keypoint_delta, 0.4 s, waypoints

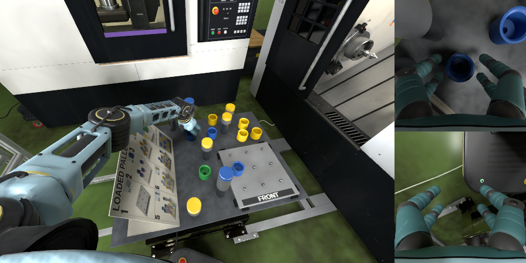R 234 999 -115, 0 100 0, -96 0 30, 63, tips 19 -40 131, 19 40 131, -19 40 131, -19 -40 131. L -34 636 558, 17 95 25, 84 -1 -54, 60, tips 19 38 131, 19 -38 131, -19 -38 131, -19 38 131. Base. Head 17 49. Camera 1507, 0 75 66, 100 0 0

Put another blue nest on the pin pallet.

R500500500505499499496499502t500501500i500500500m500500500r500500500 L501522500503500497495499502i500500500m500500500r500500500 B500500500
